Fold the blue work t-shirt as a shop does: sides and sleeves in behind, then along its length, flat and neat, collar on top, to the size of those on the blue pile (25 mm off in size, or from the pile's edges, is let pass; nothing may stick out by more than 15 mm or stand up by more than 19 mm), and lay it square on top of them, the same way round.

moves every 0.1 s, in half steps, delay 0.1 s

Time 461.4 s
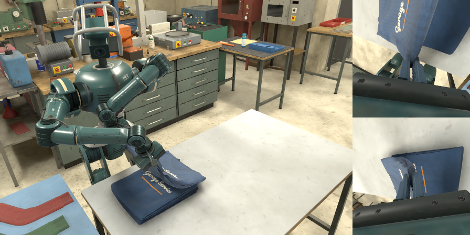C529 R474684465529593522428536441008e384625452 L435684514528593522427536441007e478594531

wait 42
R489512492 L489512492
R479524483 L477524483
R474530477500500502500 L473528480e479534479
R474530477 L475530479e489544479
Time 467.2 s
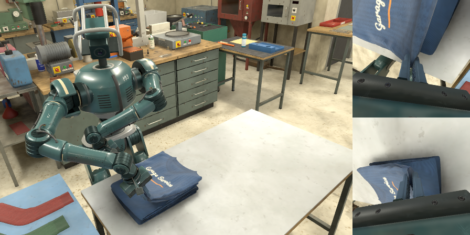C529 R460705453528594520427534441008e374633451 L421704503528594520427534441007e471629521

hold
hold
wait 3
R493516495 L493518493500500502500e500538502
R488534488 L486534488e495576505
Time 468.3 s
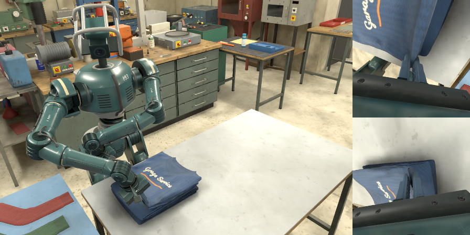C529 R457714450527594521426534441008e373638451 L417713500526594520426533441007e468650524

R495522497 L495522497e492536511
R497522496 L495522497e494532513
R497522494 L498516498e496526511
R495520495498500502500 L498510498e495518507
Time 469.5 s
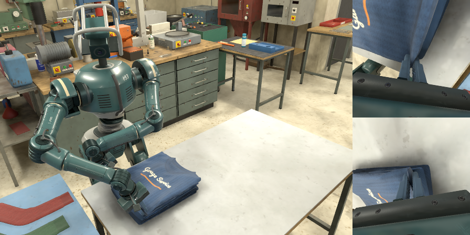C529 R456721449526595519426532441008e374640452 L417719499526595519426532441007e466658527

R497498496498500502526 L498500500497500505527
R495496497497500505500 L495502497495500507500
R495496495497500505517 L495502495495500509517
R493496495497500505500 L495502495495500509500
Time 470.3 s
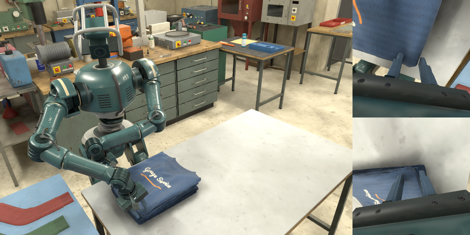C529 R454720448523596517425528440036e374639451 L415719498518597514424523440036e470659528

L500500500
hold
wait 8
R502480502495500505507 L504480499496500503507
R504458501491500509514 L508460501493500507514
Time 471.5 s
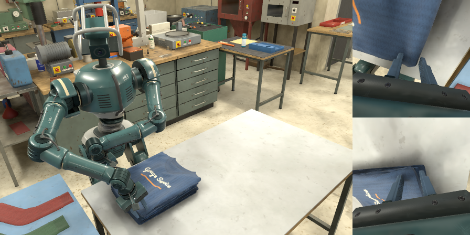C529 R454720448522596517425528440036e374638451 L415719498518597514423522440036e471659528

R506448501492500511500 L510452501493498509500
R507450503492500511515 L512454500495500509517
R517444504494500511500 L527450504495500507500e549464501
R527438504495500509515 L544446508495500507515e561456505
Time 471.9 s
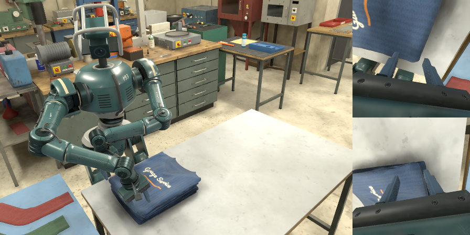C529 R455709448514598510423517439063e378630451 L418709498511599509422514439062e480654528

R533436507495500507500 L552444511495502507500e567456513
R533436507495502507515 L554446510497502507515e565448515
R533436507495502507500 L554446510497500505500e559452518
R533436507495500507515 L554444508497500505515e556466524
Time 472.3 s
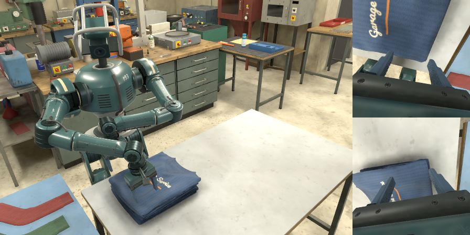C529 R463695449509599506422511439086e386623453 L429697500507600505421508439086e494643531

R533436507493500509500 L554446510497502507500e555476530
R531438508493502509515 L552446511497502507516
R531436506495502507500 L552446511497500505500e551464533
R529440506495500505500 L550450509497500505500e547452534
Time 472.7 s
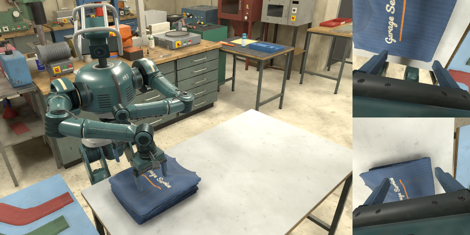C529 R470681451503600501421503439110e396616457 L441685502502600502421503439110e506637538

R519464503497500505500 L529470506e527462520
R508488501 L510488501
L500500498500500500500
hold
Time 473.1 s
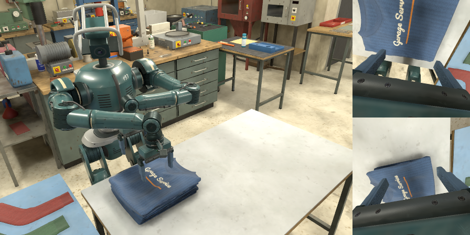C529 R473674451500600500421500439110e399613459 L446679503500600501421500439110e510632541

R500498500 L504500501
R505492505 L525494504
R509484509 L551486507
R516476512 L572478510
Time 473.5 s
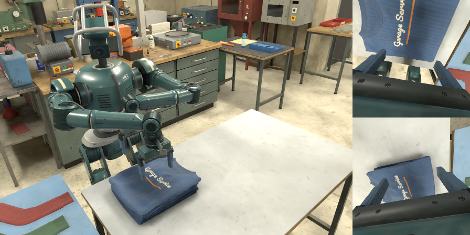C529 R474673452500600500421500439110e400613460 L449678503500600500421500439110e514631545

R518470516 L584474510
R519468517 L594470510
R521468517 L601470512
R523466517 L605468513
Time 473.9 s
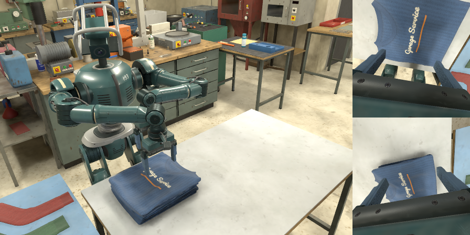C529 R478667455500600500421500439110e404610462 L469672505500600500421500439110e524629558

R523464517 L605468513
R521464517 L607468513e528464569
R521466517 L603470513e521464560
R518466516 L597470512e515480550
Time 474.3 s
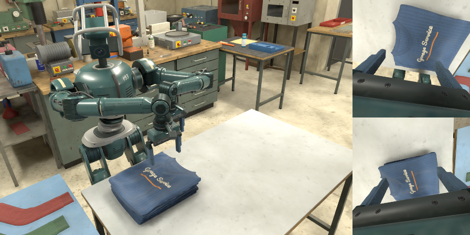C529 R483659458500600500420500439110e409607467 L492665508500600500421500439110e530623573

R518470516 L589472511
R516476514 L576476509
R512480510 L562482507
R507488505 L535490503
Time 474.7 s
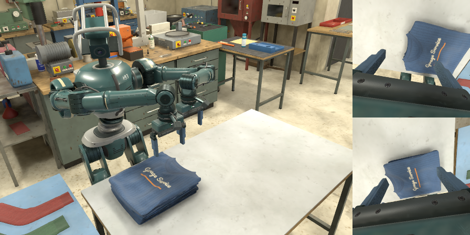C529 R487653461500600500421500439110e413604470 L510660510500600500421500439110e532621580

hold
hold
hold
hold
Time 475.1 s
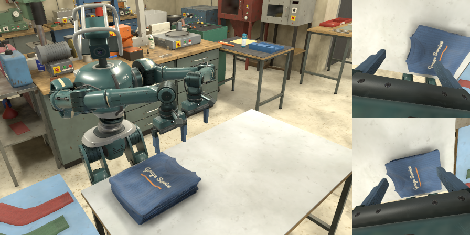C529 R487652462500600500421500439110e413604471 L513659510500600500421500439110e532621580

hold
R501516504 L482514503
R503532510 L464528505
R504542514 L453538507
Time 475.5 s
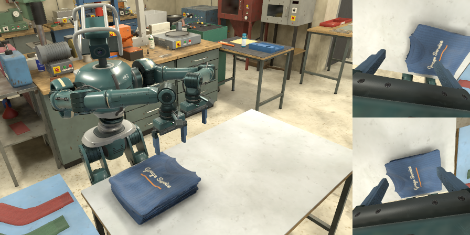C529 R487655463500600500421500439110e413606470 L509662510500600500421500439110e532623580

R504546514 L447542508
R504554516 L441548509
R505558518 L435552512
R507562519500498500500 L433554512
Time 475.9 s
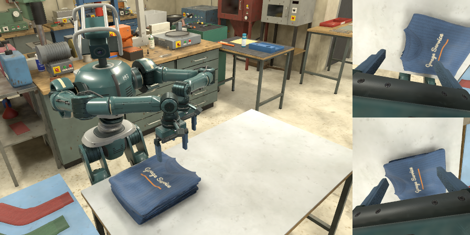C529 R488666466500600500421500439110e414610469 L496672513500600500421500439110e532627578

R507566521 L427558511
R507566521 L425558511500498500500
R507568521 L421560512
R507570521 L421562514
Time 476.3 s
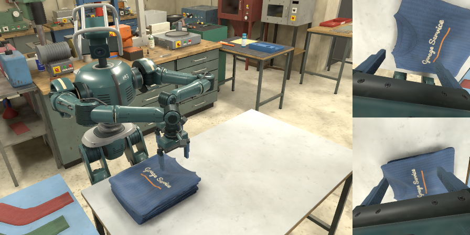C529 R490681471500600500421500439110e416617469 L480685515501600500421501438110e530633571

R507570521 L423562513e480528457
R507568521 L425560511
R507564519 L427556511
R505562520 L429554512
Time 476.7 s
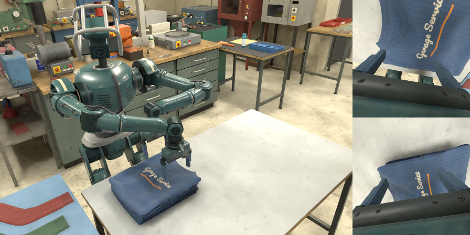C529 R491696475500600500421500438110e418625471 L463698518500600500421501438110e524640562

R505560520 L433554512
R507554517 L439548509
R506548513500498500500 L445542508
R504542514 L453538507
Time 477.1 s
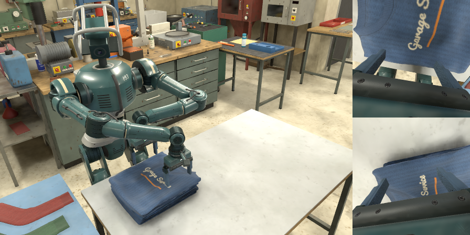C529 R493708479500600500422500438110e421632473 L450709521501600500421501438110e517649553

R504538512 L460532506
R503528506 L476524503
R500522502 L492522501
R500520500 L500520500500498500500
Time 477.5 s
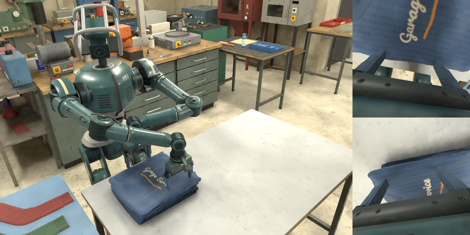C529 R493715481500600500422500438110e422636475 L444715522500600500421501438110e513653551

R500520500 L502518500
R500518500 L500518500
R500518500 L500518500
R500520500 L500518500
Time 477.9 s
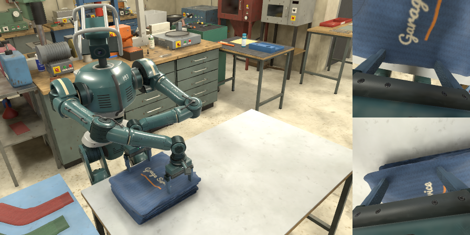C529 R493719481500600500422500438110e423638476 L444719522500600500422501438110e513656551

R500518500 L502516500
R500510500 L500510500
R500504500 L500504500
hold
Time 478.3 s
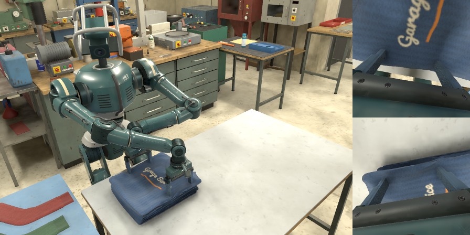C529 R493721481500600500422500438110e423640477 L444721522500600500422501438110e512657552

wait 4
R500504500 L500502500
L500504500
R500506500 L500506500
R502506500
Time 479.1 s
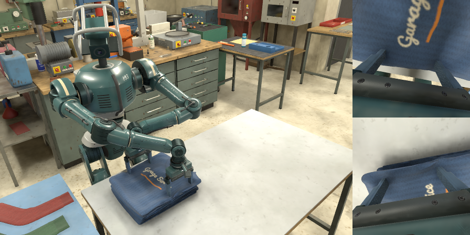C529 R493722481500600500422500438110e423640477 L444721522500600500422500438110e512657552

R500508500 L500506500
R500508500
L500504500
hold
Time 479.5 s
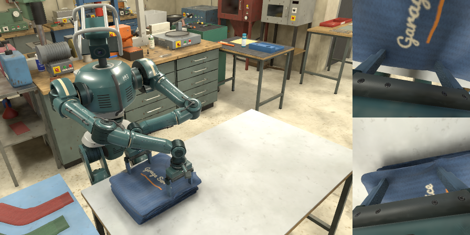C529 R493722481500600500422500438110e423641477 L444722522500600500422500438110e512657552

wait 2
R500490500 L502488500
R500476500 L502474500
R498468500 L500468500
R498464500 L498468500
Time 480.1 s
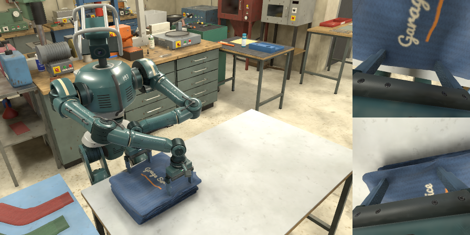C529 R493719481500600500422500438110e423638476 L444718522500600500422500438110e513655551

R500464500 L500468500
R499462496 L502464498
R491452481e483462482 L507456491
R483438464 L514446482
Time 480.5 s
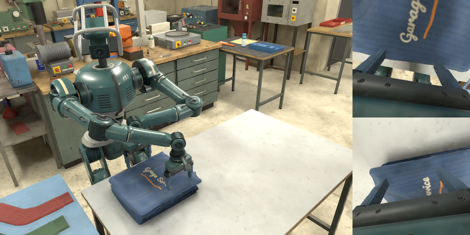C529 R493711480500600500422500438110e421632473 L445711521500600500422501438110e514651550

R478432457 L517442477500502500500
R478432457500502500500 L519442475
R480434458 L517442477
R480432457 L519440477e507458495
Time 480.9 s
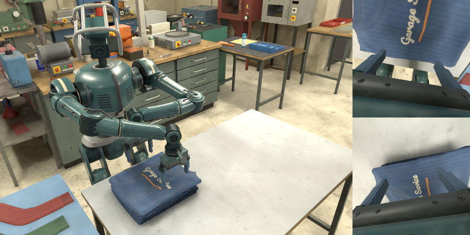C529 R488696471500600499421500438110e414623467 L448698516500600500421500438110e516644550

R480432457 L519440477500502500500
R480432457 L517442477
R478432457500502500500 L517442477
R480436458 L517446477
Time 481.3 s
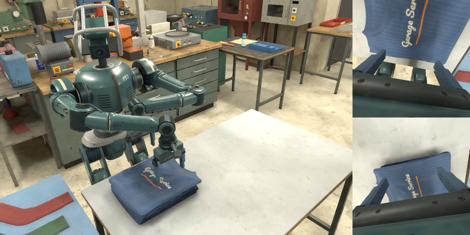C529 R483681462500600500421500439110e408616464 L452685511500600500421500439110e517635549

R488460475 L510466486
R497488492
hold
R500502500
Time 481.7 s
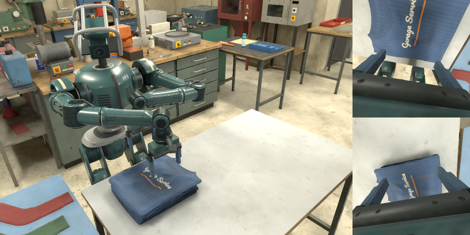C529 R481674457501600500421500439110e407614463 L454679509500600500421500439110e517633549

hold
L500500500
hold
R500502500
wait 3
R502492502 L522492501
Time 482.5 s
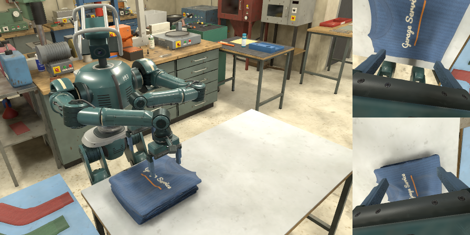C529 R481674457500600500421500439110e406614463 L454679509500600500421500439110e517633549

R505482505 L547484501
R509474507 L565478503
R509470507 L575474501
R507468505 L581472502
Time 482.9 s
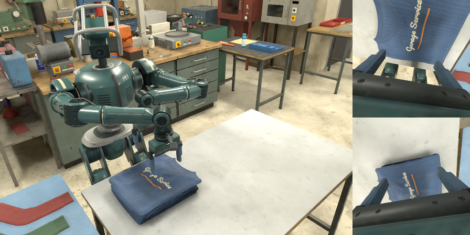C529 R483669458500600500421500439110e408612464 L467675509500600500421500439110e523631557

R507466507 L589470503
R509466509 L593468503
R509464509 L595468502
R509464507 L593468503e518464552
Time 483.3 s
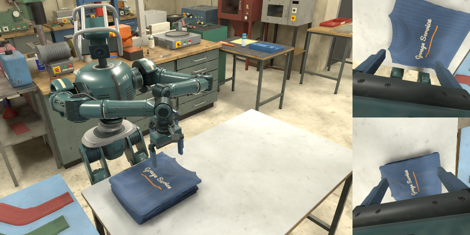C529 R484663460501600499421500439110e410608467 L484669509500600500421500439110e529628570

R509466507 L587470503e515464548
R507468507 L583472504e509478537
R507472505 L579474503
R507474505 L567476502
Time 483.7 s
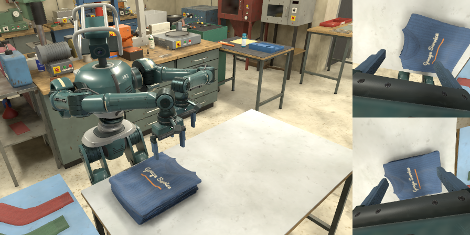C529 R486655461501600499421500439110e412605469 L503662510500600500421500439110e532622578

R505480505 L553482502
R503488504 L533490501
hold
hold
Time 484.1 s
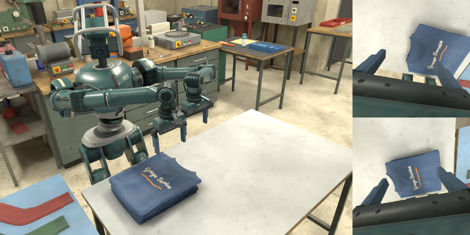C529 R487652462500600499421500439110e413604470 L513659510500600500421500439110e532621581

hold
hold
hold
L500500498
hold
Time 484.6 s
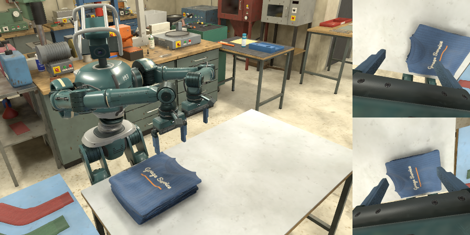C529 R487652462501600499421500439110e413604470 L513659510500600500421500439110e532621580

hold
hold
L501514520498486502500
L502528540497472507500
L504534552497468507500
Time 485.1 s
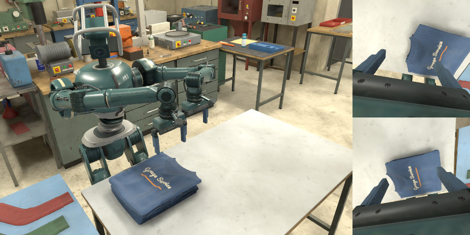C529 R487652462501600500421500439110e413604470 L513661512499600499425499434110e533623585

L503532550497468507500
L503532548497468508500
L505532548497468508500
L505534550497466508500
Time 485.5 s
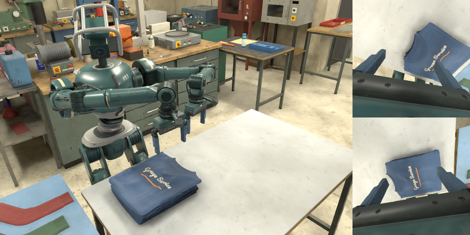C529 R487652462501600500421500439110e413604470 L514668523494600496444493418110e534627599

L503532550497466508500
L503532548497468508500
L505532548499468508500
L505532548499468508500
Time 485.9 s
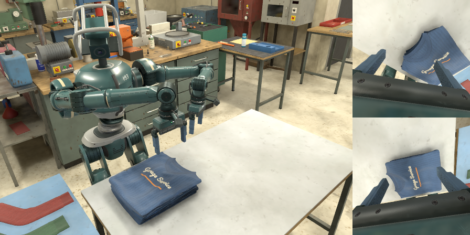C529 R487652462501600500421500439110e413604470 L515675534489599492467489406110e533630614

L503532548499468510500
L503532548499468510500
L501534546499470510500
L494538539500472512500
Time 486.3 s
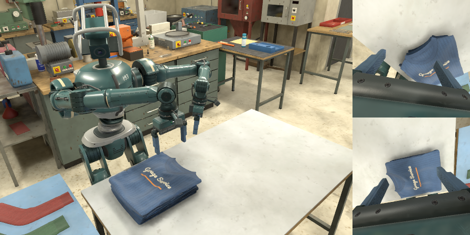C529 R487652462501600500421500439110e413604470 L516682544485598488492487401110e528630628

L486542528500474512500
L483544523498474512500
L483544523498476514500
L483542523498476514500
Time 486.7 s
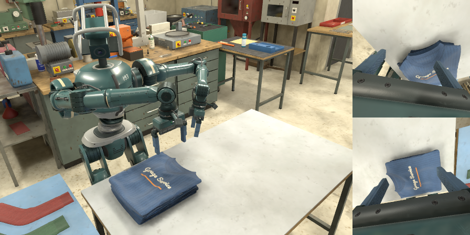C529 R487652462501600500421500439110e413604470 L513692551478596483513486402110e524630636

L481544523500476514500
L481544525500476514500
L483544523500476514500
L483544523500476514500
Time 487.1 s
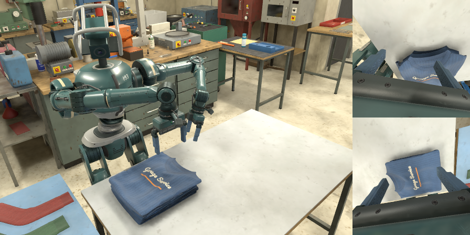C529 R487652462501600500421500439110e413604470 L509701556471593479532488406110e521629641

L483544525500476516500
L483542523500476516500
L481544523502476516500
L481544523502478516500
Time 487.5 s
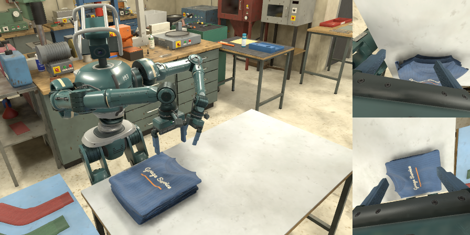C529 R487652462501600499421500439110e413604470 L505711561465590473550494414110e519629643

L483540523502478516500
L490524514501486510500
hold
hold
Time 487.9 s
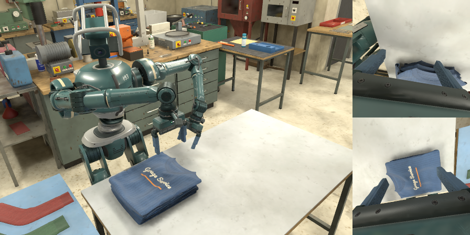C529 R487652462501600499421500439110e413604470 L502718565461587470561500421110e519628644

hold
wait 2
B500503500
B499509500
B499515500
